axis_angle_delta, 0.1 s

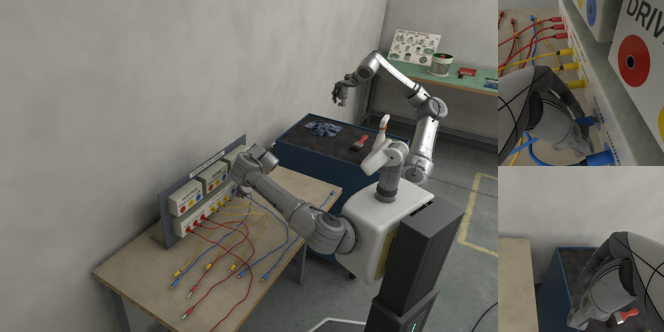R 594 -354 463, 5 16 -98, 96 -29 0, 9, tips 17 32 122, 18 69 124, 6 47 80, -10 43 72. L 725 135 78, 57 7 -82, 36 -92 18, 0, tips 18 -39 121, 20 -62 123, 7 -48 69, -12 -46 61. Base. Camera -469 951 1171, 67 -50 -54, -59 -80 1

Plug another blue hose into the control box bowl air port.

right position: 0.1 0.0 -0.1; rotation: -0.77 0.63 0.00 0.1; gripper: 0.9; thumb: 0.0 0.0 0.0; index: 0.0 0.0 0.0; middle: 0.0 0.0 0.0; ring: 0.0 0.0 0.0
left position: 1.1 0.5 0.0; rotation: 0.08 -0.98 -0.20 0.2; thumb: 0.3 -2.6 -1.2; index: 0.5 2.5 -1.5; middle: 0.0 0.0 0.0; ring: 0.0 0.0 -0.1
base: 0.0 0.0 0.0
